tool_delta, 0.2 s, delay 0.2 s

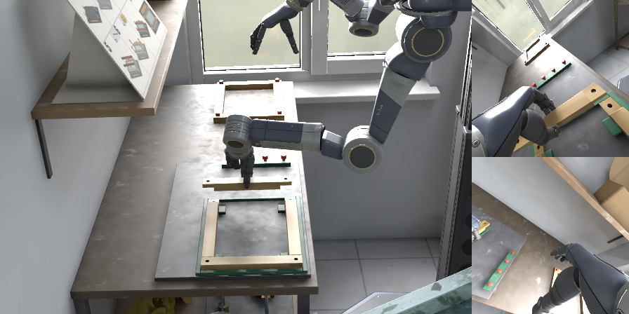R 80 711 1861, 0 100 0, -99 0 12, 96, tips 15 -12 123, 21 106 124, 4 106 125, -13 107 122, -28 104 102. L -16 968 1572, 0 100 0, -1 0 -100, 25, tips 15 -26 124, 23 -65 126, 6 -65 125, -10 -41 57, -21 -40 52. Base. Camera 1049, -2 50 87, 100 5 0

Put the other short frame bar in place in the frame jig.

R501500500500500500500 L511521526500501502485t501479493i499512497m499509496r500499499l500500500 B500500500
